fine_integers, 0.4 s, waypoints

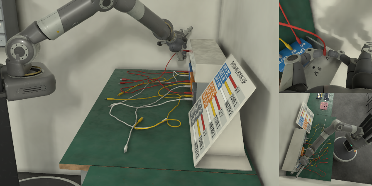R 930 84 147, 77 37 -53, 34 46 82, 16, tips 0 -21 158, 30 120 161, 0 18 160, -30 124 158. Base. Camera -120 -1391 560, 43 83 -35, 89 -46 0
92963,8375,14708,9536,20994,9812,1564,0,-2073,15771,3034,12040,16084,0,1821,16019,-3035,12394,15762,0,0,0

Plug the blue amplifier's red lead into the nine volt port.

79882,12803,15622,12440,20930,5749,1570,0,-2125,15825,3034,12507,15679,0,1855,16060,-3034,12453,15745,1,-1,1
